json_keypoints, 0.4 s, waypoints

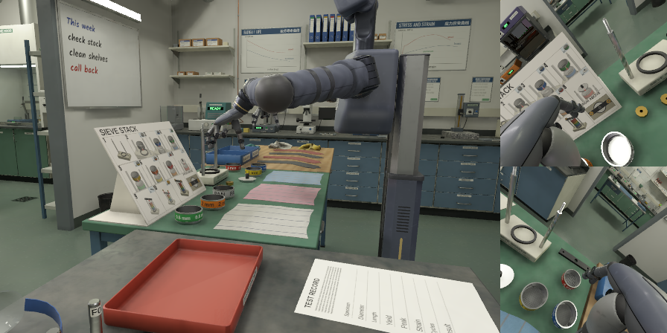R 452 -280 1060, 0 0 -100, 100 0 0, 96, tips 15 -11 123, 24 104 125, 6 104 125, -10 40 66, -21 39 59. L 497 177 1009, -1 0 -100, -100 1 1, 96, tips 15 11 123, 24 -104 125, 6 -104 125, -10 -40 66, -22 -39 60. Base. Camera 117 1311 1150, 25 -95 -18, -97 -25 1
{"right": {"points": [452.5, -280.5, 1180.4, 394.1, -280.5, 1060.6, 510.1, -280.4, 1060.2], "thumb": [15.1, -10.8, 123.5], "index": [24.1, 103.9, 124.9], "middle": [5.9, 104.5, 125.5], "ring": [-10.1, 40.2, 66.0], "little": [-21.1, 39.0, 59.4]}, "left": {"points": [497.9, 176.4, 1128.8, 439.2, 176.9, 1009.1, 555.2, 176.1, 1008.4], "thumb": [15.1, 10.8, 123.2], "index": [23.8, -104.0, 124.9], "middle": [5.9, -104.0, 125.3], "ring": [-10.0, -40.2, 66.3], "little": [-21.5, -39.1, 60.0]}, "base": [0.0, 0.0, 0.000]}

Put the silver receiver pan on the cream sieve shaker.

{"right": {"points": [468.5, -315.4, 1133.1, 410.4, -315.4, 1013.1, 526.4, -315.4, 1013.1], "thumb": [15.2, -11.1, 123.0], "index": [24.2, 104.0, 124.9], "middle": [5.9, 104.3, 125.5], "ring": [-10.2, 40.2, 65.7], "little": [-20.9, 38.9, 59.6]}, "left": {"points": [506.8, 175.8, 1058.2, 448.4, 176.4, 938.4, 564.4, 175.3, 938.1], "thumb": [15.2, 10.2, 123.0], "index": [24.2, -104.3, 124.4], "ring": [-10.0, -40.2, 66.8], "little": [-21.2, -39.0, 60.4]}}
